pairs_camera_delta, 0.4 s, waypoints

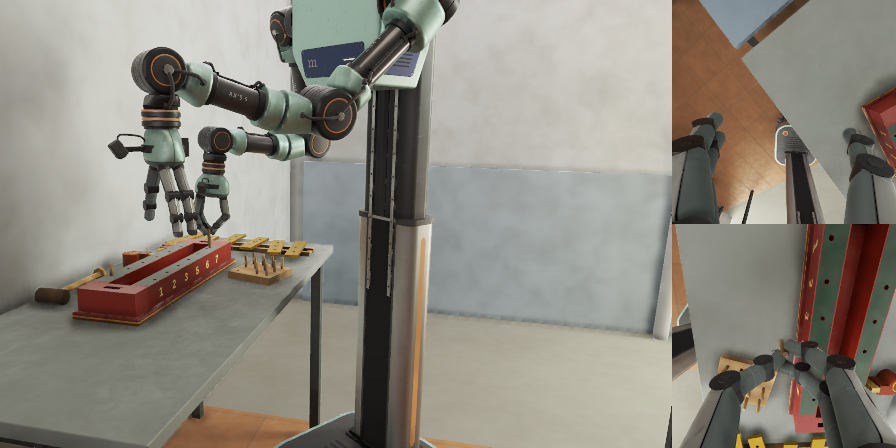R -334 13 1361, -10 98 16, -99 -11 7, 0, tips 0 -7 144, 12 8 147, -12 0 144. L -280 -8 846, -2 98 20, -64 -17 75, 126, tips 0 75 145, 12 -74 147, -12 -74 147. Base. Camera 1222, 2 -98 -20

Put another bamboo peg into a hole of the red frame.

R: position x=-84 y=+26 z=-110 rotation rx=-0.1 ry=+0.0 rz=+0.1 thumb thumb_x=+0 thumb_y=+12 thumb_z=-7 index index_x=+0 index_y=-16 index_z=-7 middle middle_x=+0 middle_y=-5 middle_z=-3 | L: position x=+0 y=+0 z=+0 | base forward=+0 left=+0 turn_left=+0.0
